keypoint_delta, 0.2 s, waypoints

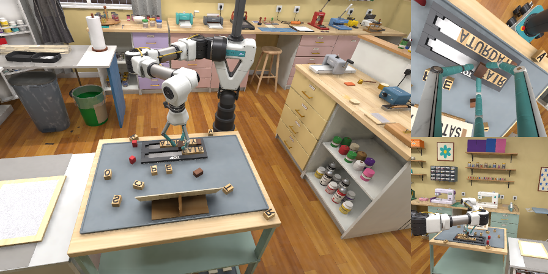R -74 653 746, 2 99 13, 98 -5 19, 36, tips 0 -23 198, 23 11 199, -22 10 199. Base. Camera 721, 4 63 78, 100 -6 0

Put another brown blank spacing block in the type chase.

R487506492513500502484502495t500500500i491498498m508499498 B500500500
